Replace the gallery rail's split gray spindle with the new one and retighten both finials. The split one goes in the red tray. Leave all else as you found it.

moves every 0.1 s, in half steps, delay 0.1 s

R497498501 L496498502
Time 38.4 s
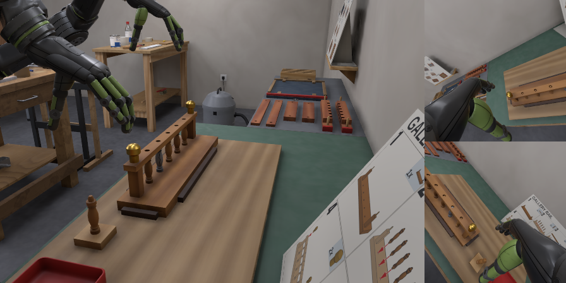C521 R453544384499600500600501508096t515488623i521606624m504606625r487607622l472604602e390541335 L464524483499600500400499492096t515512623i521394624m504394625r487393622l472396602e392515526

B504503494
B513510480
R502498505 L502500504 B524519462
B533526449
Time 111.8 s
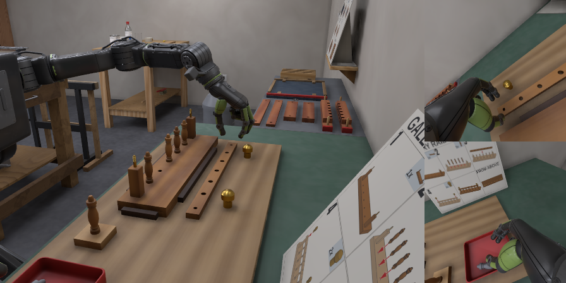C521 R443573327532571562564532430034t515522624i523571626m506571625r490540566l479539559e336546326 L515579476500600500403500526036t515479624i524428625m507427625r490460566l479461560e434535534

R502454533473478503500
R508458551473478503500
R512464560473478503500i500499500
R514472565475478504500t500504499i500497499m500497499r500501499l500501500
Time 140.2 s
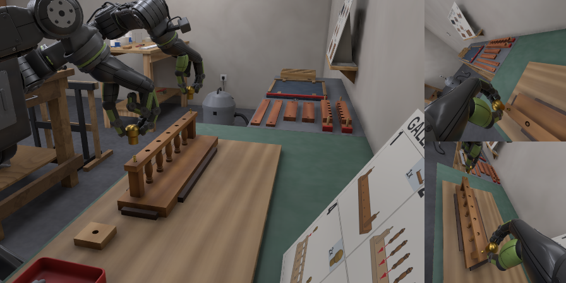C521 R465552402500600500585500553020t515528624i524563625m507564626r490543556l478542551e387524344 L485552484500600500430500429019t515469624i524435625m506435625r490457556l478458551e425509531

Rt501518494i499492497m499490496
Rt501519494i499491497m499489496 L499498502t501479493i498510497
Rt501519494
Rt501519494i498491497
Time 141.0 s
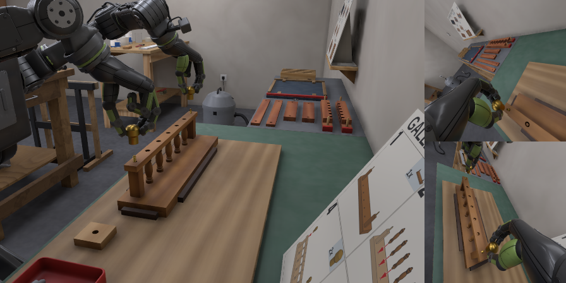C521 R465552402500600500585500553019t515529624i523563625m505563625r490543556l478542551e387524344 L485552484500600500430500429019t515469624i524435625m506435625r490457556l478458551e426509531

R497520501 L498520499
R499522502 L497522501t501481494i499509497m500510496
R499516502t501516495m500490496 L499516502
R496512502t500514496i499493498m501492497 L499512502e501500498
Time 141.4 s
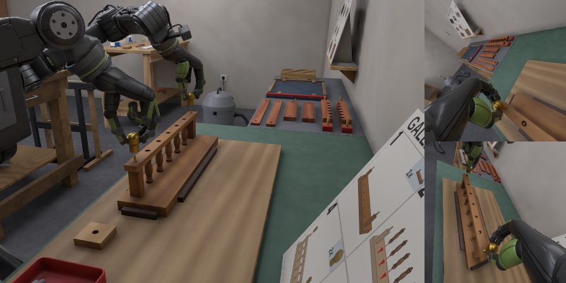C521 R465557402500600500585500553019t515529624i524563625m505563625r490543556l478542551e387526344 L486556484500600500430500429019t515469624i524435625m506435625r490457556l478458551e427511531

R496510502t500512497i499494499 L496510502
R497508501t500511497i499495498m500493497 L497508501
R499508502t500510498i499496499m500493498 L499510502
R499508502t500508498i499497499m500494498 L499510502
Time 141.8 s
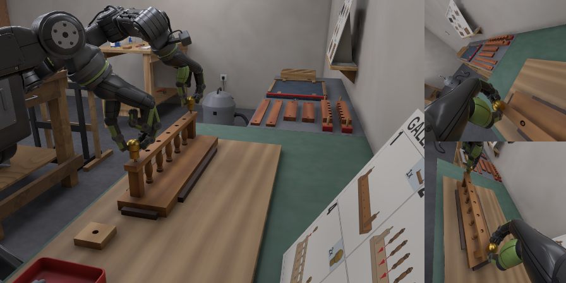C521 R465560402500600500585500553020t515528624i524563625m506564626r490543556l478542551e387527343 L486559484500600500430500429019t514470624i524436625m507435625r490457556l478458551e427512531

R499508502 L497508501
R497508501500506500500m500495498 L497504501500506500500
R497506501500518500500 L499502502500516500500
R497506501499540502500t501511497i499496499m500494498 L499502502500540500500
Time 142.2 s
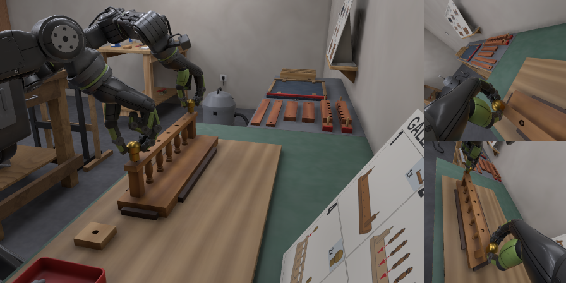C521 R465561402500600500586500551020t515528624i524563625m507563626r490543556l478542551e387528343 L486561484500600500429500430019t514470624i524436625m507435625r490457556l478458551e427513532

R499506502499570502500t502513497i499495499m499493498 L499502502500570500500
R499506502499590502500t502514496i499494498m499492497e513458526 L499502502500592500500e478518579
R499506502501600503500m499491497 L499502502500602500500t503480493m499510496
R497506501499604502500 L499502502500602500500
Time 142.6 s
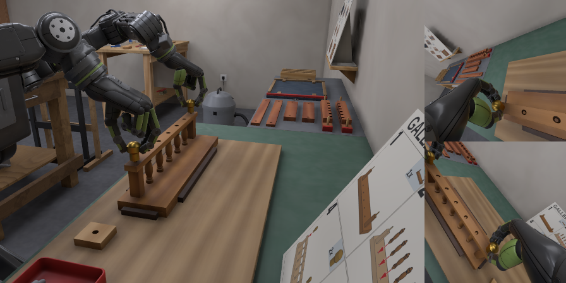C521 R465561402500600500600500506019t514529624i523562625m506564626r490543556l478542551e388522345 L486561484500600500405500470019t514470624i524436625m507435625r490457556l478458551e424515544

R497506501500602500500t503514496 L500502500500600500500
R497506501500598500500t503516495i499493498m500490496 L498502499500598500500t502478492i498509497m500511496e488538541
R498506499499594502500 L498504499500594500500t502476492i498510497
R497506501499592502500e543470582 L498502499498592499500
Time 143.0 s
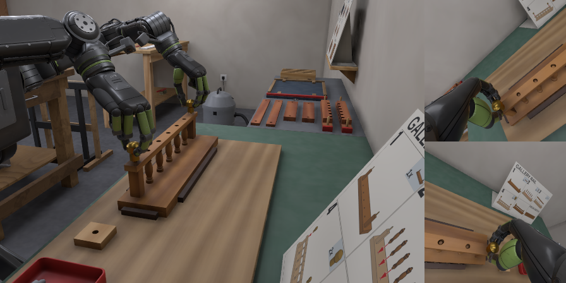C521 R465561402501600501577500436019t515529624i524563625m506564625r490543556l478542551e397514358 L486561484499600500410499544019t515470624i524436625m506436625r490457556l478458551e420523557

R497508501501596503500t503517495i499492498e532454594 L499502497500594500500t502476491e525556489
R497506501501598503500t503518495m500489496e527454603 L498504499500598500500
R497506501499600502500t503519494i498491497e528474601 L498504499500600500500t502477492
R497506501500600500500t503518495 L498504496500602500500t501479493i499510497m499510496
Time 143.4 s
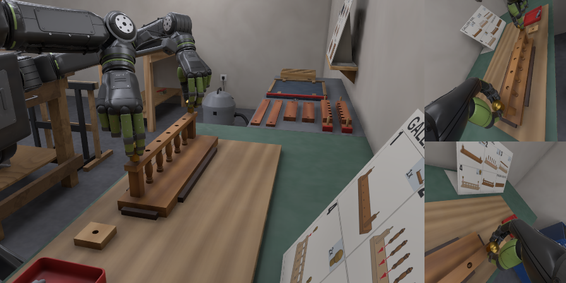C521 R465561402500600500516500401019t515530624i524563625m506564625r490543556l478542551e404505377 L486561484500600500461500592019t516470624i523436625m506436625r490457556l478458551e425533554

R497506501500586500500t502517495e533524560 L498504496500588500500
R497506501502558501500t502516495e521516544 L496504495502560501500
R496504502502532501500 L495504497502532501500t500480493i499509497m500509496
Ri498492497m500490496 Li499508498m500508497
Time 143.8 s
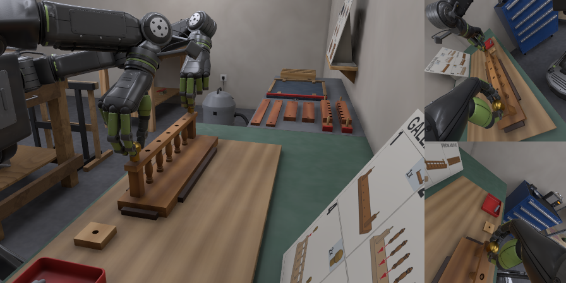C521 R465561402500600500456500410019t515530624i524563625m506564625r490543556l478542551e409507391 L486561484501600500521500598019t516470624i524436625m505436625r490457556l478458551e432534540

L497504498500504500500
R496504502500500500500m500489496 Lt501478492i498509497m500509496
Rt502519494i498490497m500488496
R499504502500496500500t501511497i499494499m500493498 L497502498501496503500t501487496i499505498m500505498
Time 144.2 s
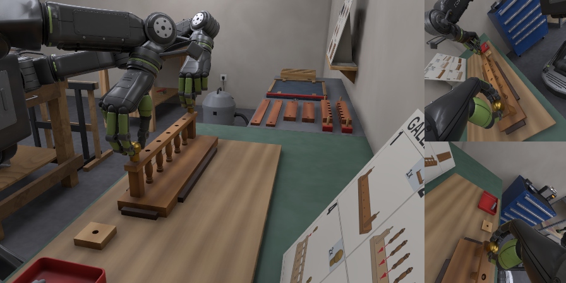C521 R465561402500600500451500413019t516530624i523563625m506564625r490543556l478542551e409507392 L486561484501600499526500596019t515470624i524436625m506436625r490457556l478458551e432534538

R499498502500486500500t500501500i500499500m500499500 L498498499501486503500t500499500i500501500m500501500
R497496501500466500500t500498500i500502500m500502500 L499496502500466500500t500502500i501498500m500498500
R497498501502438501500t499496500i500504500m500504500e475470472 L499496502501438498500t500504500i500496500m500496500
R497498501500418500500 L499496502500416500500
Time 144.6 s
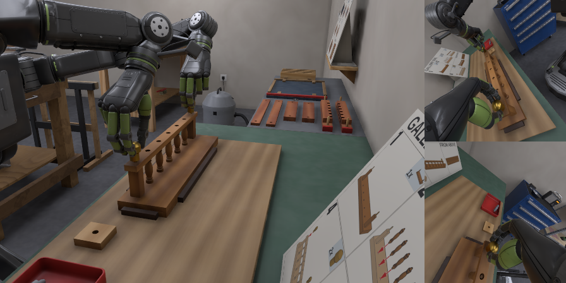C521 R465560402500600499463499407021t517528624i524565625m506565626r490543556l478542551e408506390 L486560484500600500514500599022t515472624i524435625m506435625r490457556l478458551e431534542

R497496501500406500500i500502500 L497496501498406499500i500498500
R497496498500402500500t500499500 L496496500498402499500
R497496498500404500500 L497496498498404499500e472468533
R497498498501406498500m500501500r500499501l500500501 L498496496498404499500
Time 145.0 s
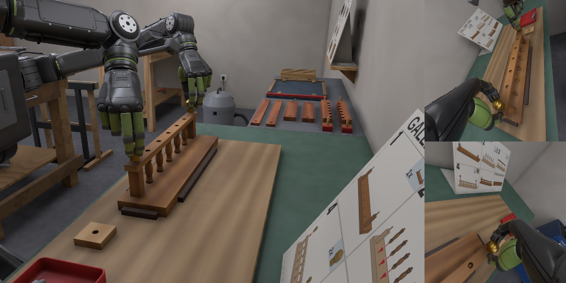C521 R465560402499600500530500405028t516526624i524568625m506568626r490543556l478542551e399499378 L486561485500600501448499585028t515474624i524431625m506432625r490457556l478458551e424533556

R498498499501406498500t500499500i500501500r500498503l501498503e455510421 L498496496498404499500t501501500
R499498497500406500500r500496504l500499503 L498496496498404499500m500499500r500502503l500502504
R499498497500404500500t499499500i500502500r500498506l501498505 L499496497500402500500r500502506l500501503
R498500496500400500500i500501500l500499503 L499498497499398502500t500501501i500499501r500501504l500502506e521462438
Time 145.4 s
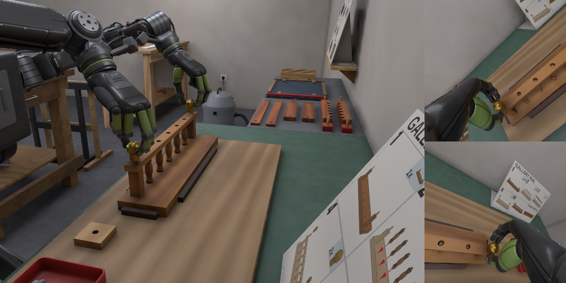C521 R465560402500600499586500449029t516525624i524568625m506569626r490541559l478540553e390502361 L486560485500600500404500529028t515475624i524431625m506432625r490458557l478459552e421524556

R498498496500402500500t499504500i500495500m500494499r500500506l501499505 L499498497500400500500t500497501i499503501m501504501r500501507l501501506
R497498498503408499500i500495500r500500504 L498496499500406500500t500496500
R498498499503426499500i500495500 L497496501500424500500t500494500i500506500m500504500
R500498500500454500500t500500501m501500500e500524488 L496500502502450501500t500494499i500503499m500501499e511488453
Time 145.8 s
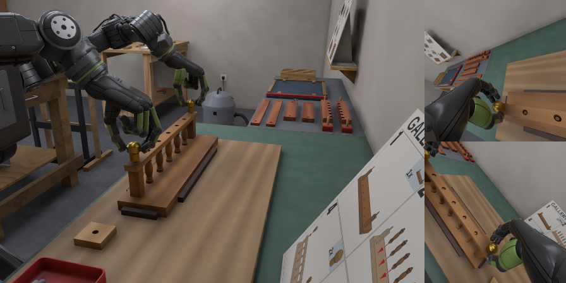C521 R465560402500600499598500520024t515527624i524566625m506565625r490540565l479539559e384513347 L486560484501600499410500457026t515474625i524433626m506434626r490460565l479461559e426518542

R499498502500482500500t502517495i499491497m500492497r500500499l500500499 L498500503t502483495i499507498m499506497r500499498l500500498
R498498503502506501500t504535486i497483494m499484493r500500497l500500497 L498498503499506502500t503473490i498511496m500511495r500500497
R498498503502534501500t505542479i497479492m498480490 L498498503499536502500t504472489i498512496m499512495l501500497
R498498503500564500500t505536483i497482493m499483492r500500497 L500498504500564500500t503472489i498513495r500500497l501499497
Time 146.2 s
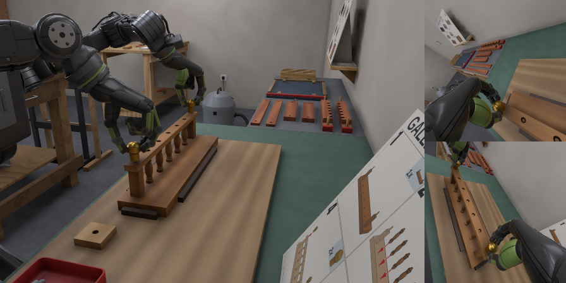C521 R465560402500600500592500539020t515529624i524564625m507564625r490540565l479539559e383516345 L486560484500600500420500439020t515471624i523436625m506436624r490460565l479461559e427516537

R500498504500586500500t505533485m500484493r500500497l501501498e513446542 L500498504500586500500t503473489r500500497e478520571
R500498504500598500500t504528489i497485495m501487495l501501498 L500498504500598500500t502474490i499512496m500510496l500500498
R500498504499602502500t503521493i498488497m500490497r500500497l501501498 L500498504500602500500t501477491i499511496m501509496r500500497l500500498
R501498503499600502500t503516495i499491497m500493497r500501497l500500498 L501498503500600500500t500478492l500500498
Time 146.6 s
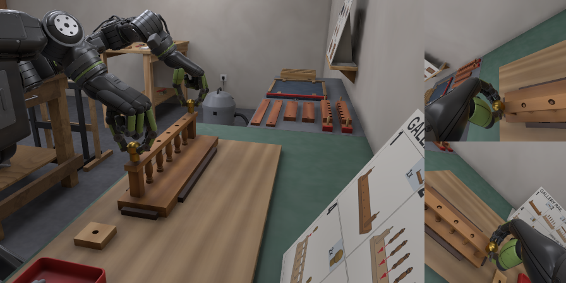C521 R465560402500600500598500479018t514530624i524563625m506562625r490540561l479540555e385506353 L486560484500600500400500496018t516470624i523436625m505436624r490460561l479460555e423521550

R501498503500598500500t502511497i499493498m501495498l500500498e545466587 L501498503500598500500t500480493i498510497m500508497r500499497l500499498e490536534
R499500502500596500500t502509498i499495499m501497499r500501497l500500498 L499498502498596499500t500480493i498509497l500499498
R499498502499596502500t502506499i499497500m501498500l500501498 L499498502498596499500l500499498
R499500502499598502500t503509498i499496499m500497499r500501498 L499498502500598500500m500508497r499499499
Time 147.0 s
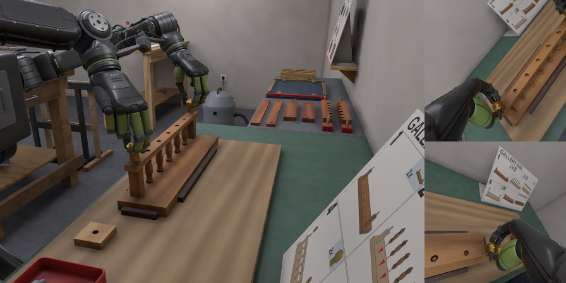C521 R465560402500600500558500418020t514528624i524563625m506563625r490541558l479540553e394499370 L486560484500600501424499565019t516470624i524436625m506436624r490459558l479459553e421529558

R499500502500600500500 L500498500500600500500t500478492i499512496m500509496l500499499
R499500502500596500500t504508498r500502499 L500500500499598502500t500477491i498513496m500510496r500499499
R499500502501590503500e541530565 L498498499499594502500t500475490i498514496m500511495r500499499
R499500502502572501500t504511497i499494498m500495498 L497498501500574500500t500473489i498515495m500513495r500498499
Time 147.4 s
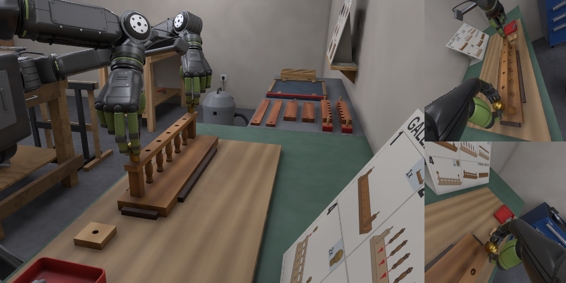C521 R465560402501600500488500401020t513528624i524564625m506564625r490542556l478541551e405502386 L486560484500600500487500599019t516469624i524435625m506436624r490459557l478458551e428535549

R499500502500546500500t504513496i499493498m500494498 L496498500500548500500t500474490
R497500501t501506499i499497499m500496499 L496498500500518500500t500487496i499507498m500506498r500499500
R497500501500492500500t499499500i500501500m500499500 L496498500500492500500t501500500i499499500m499500500r500501500
R497498501502462501500t499497500i500503500m500502500 L497498501500462500500t501502500i499497500m500498500
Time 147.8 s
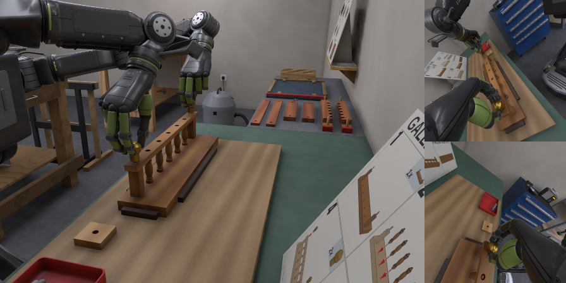C521 R465560402500600499453499412019t515529624i524563625m506564625r490543556l478541551e409506392 L486560484500600500524500597018t515469624i524436625m506436624r490457556l478458551e432534539

R497500501502434501500t499495500i500505500m500504500 L497498501500434500500t502503500i499496500m500497500r500501500e476500562
R497500501500414500500m500504500 L497498501500414500500i500497500
R497496501500404500500e457470441 L498496499498404499500
R497496498500402500500i500502500r500499502l500499502 L497496498498402499500t500501500
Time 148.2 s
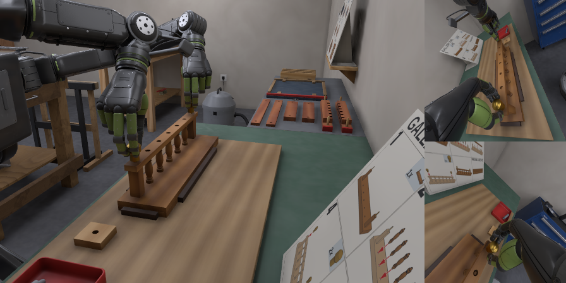C521 R465561402500600500497500400028t514525624i524568625m506568625r490543556l478541551e404501385 L486560485500600501480499598026t516472624i523431625m506432625r490458556l478458551e427535551

R497498498501404498500r500498503 L498496496498404499500
R499498497501406498500t501500500m500501500r500497504l500498505 L498496495498404499500e483462509
R499498497500406500500r500499505 L498496496498404499500t500502500r500500501l500501501
R497498498500406500500e457524422 L497496498498404499500m500499500r500500503l501502503
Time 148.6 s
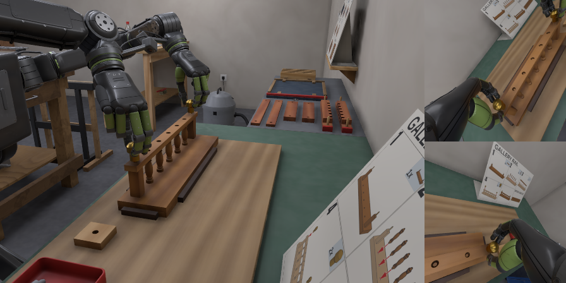C521 R465560402500600500565500424031t514524624i524570625m506569626r490541559l478540554e394499369 L486560485500600500419500559027t516473624i524431625m506432625r490458556l478458551e421529558

R497498498500404500500r500500502l501500502 L499498497500402500500t499502500r500501504l501503504
R498496499500400500500t500501500i500498500m500497500r500500504l501500503 L499498497500398500500t499499501i500501501m500501501r500502509l501502507
R499498497502402501500t500504501i500495500m500494500 L498498499500400500500t499497501i500504501m500504501e525466424
R500500496503410499500 L498498499500408500500t500496500i500504500l500500504
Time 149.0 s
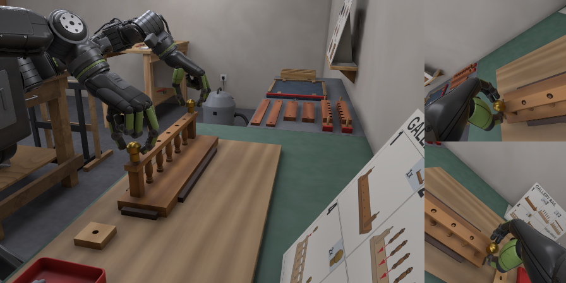C521 R465560403500600499599500488031t515524624i524570625m506570626r491540563l479539558e385507352 L486560485500600500401500488029t515475624i524431625m506431625r490459561l479461556e424521549

R499498497501432498500t500504500i500495500m500496500 L497496501500430500500t500498499i500502499m500501499
R498498499500460500500i499499500m500498499 L497498501499456502500t502486496i499506498m500505497r500499499l500500499
R498498503502488501500t502516495i499493498m500493497r500500498l500500499e501502498 L498500503499484502500t503474491i498511496m500510495r500500497l501500497
R498498503502512501500t503527490i498488496m500488494r500500497l500500497 L498498503502510501500t505462483i498518494m500517493
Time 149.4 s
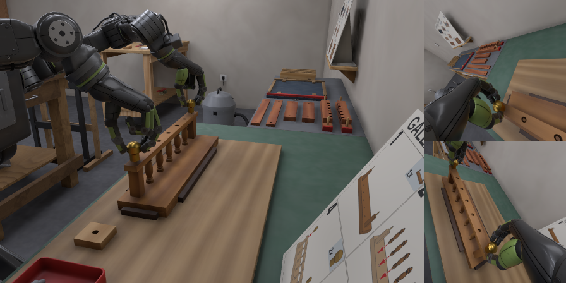C521 R465560402500600499592500539023t515527625i524565626m506564626r491540566l479539559e383516345 L486560484501600500420500440022t515472624i524435625m506435624r490460566l479461559e428517537

R498498503500540500500t503528489i498487495m500488494l501500497 L498498503502542501500t507455475i497521491m499520490r500500497l501499497
R498498503500568500500t503527490i498486496m499487495r499500497 L500498504499570502500t506457477m499519491r500500497l501500497e483512559
R500498504500588500500t503526491i498487496r499500497l501501498 L500498504499590502500t506459479i496521492r500500497
R500498504500600500500t503524491i498488496l500500498 L500498504500602500500t505463482i498519493m500517492r500500497l500500498
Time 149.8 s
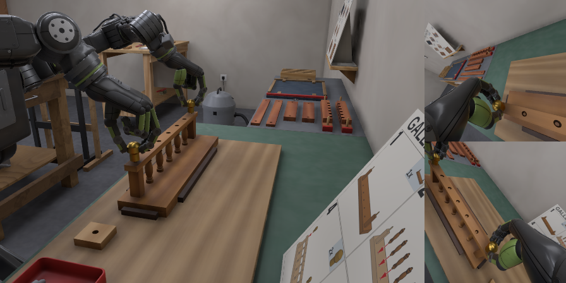C521 R465561402500600500599500512019t515530624i524564625m506563625r490540563l479539557e383510348 L486560484500600500407500464017t515469623i523436624m505437624r490460562l479461556e426518543

R501498503499602502500t503522493i498490497m500489496r500500497l500500498e536448578 L501498503500604500500t503469487i499515495m500513494r500500497l500500498
R499498502499598502500t503517495i498492498m500492497l500500498 L499498502500600500500t502475490i499512496m501510496
R499498502500596500500t503513497i499495499m501494498r500501497l500501498 L499498502498598499500t500481494i498509498m501506498r500499498l500499498e488532533
R499500502500596500500t503510497i499496498m500495498l500501498 L500500500498596499500t500485495i498507498m501505498
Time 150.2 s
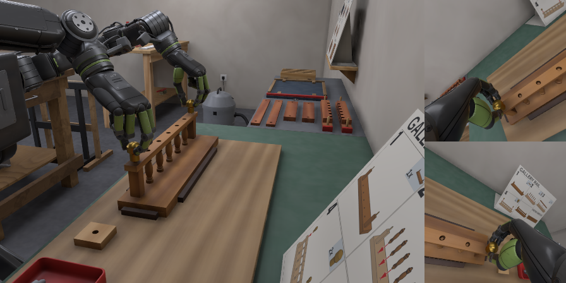C521 R465560402500600500581500441019t513529624i524563625m506563625r490540559l479539554e390500363 L486560484499600501407499537018t516469624i524436625m505437624r491460559l479461553e422526556

R499500502499598502500t504509498i499497499m500496499r500501498l500501498 L500500500500596500500t499487496i499507498m500504498
R499500502499600502500t504507498i499498499m500497499r500501499 L498500499500600500500t499488497m501504499r499499499l500499499e532548468
R499500502501602503500t504511498i499495499m500494498r500501499l500501499 L498500499500604500500t499485496i498509498m500506498
R500500500502598501500t504516496i499492498m500492497r500502499 L497500501500598500500t501477492i498512496m500510496r499499499
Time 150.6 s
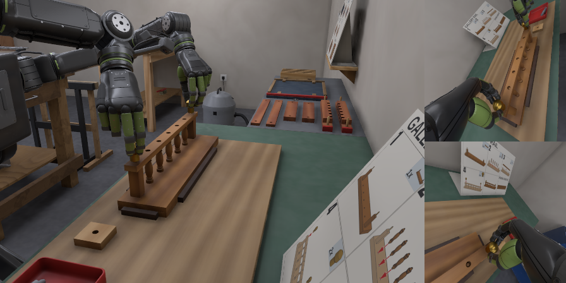C521 R465560402501600500520499402020t514528624i523564625m506564625r490541557l478541552e400499380 L486560484500600501456499590019t515470624i524435625m506436624r490459557l479460552e425534555

R497500501500588500500t503518495i499491498m500490496e540532559 L496500500500590500500i498513496r500499499l500499500e534496425
R497500501500564500500 L497500498500566500500t501478492r500498499
R497500501502538501500t503515496i499493498 L496500500500538500500i498512496
R497500501502518501500t503513496m500492497 L496500500502518501500t502479493
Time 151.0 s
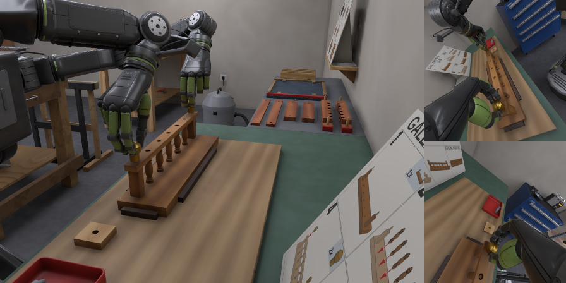C521 R465560402500600499458499409019t514530624i524564625m506564625r490543556l478541551e408504392 L486560484500600499519501598018t514469624i524436625m505436624r490458556l478458551e432535540

Rt503511497i499495498m499493498
Rt503510497m499494498 Lt503480493i498511497m500509497
Li498510497
Rt502508498i499496499m500495498 Lt502484495i498508498m500507498
